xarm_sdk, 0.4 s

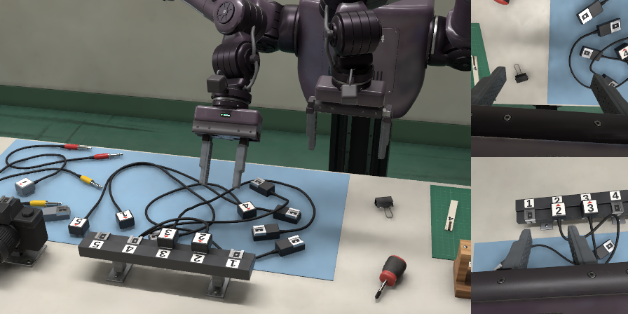R 625 -169 1011, 66 4 -75, 5 -100 0, 46. L 512 27 1039, 0 0 -100, 0 -100 0, 110. Camera 1484 130 1633, -81 -25 -54, -28 96 -3
right.set_servo_cartesian([624.9, -168.8, 1011.4, -179.8, -41.5, 3.0])
right.set_gripper_position(355)
left.set_servo_cartesian([511.6, 26.6, 1039.1, -179.9, 0.1, 0.0])
left.set_gripper_position(850)

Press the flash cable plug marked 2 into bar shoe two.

finish()
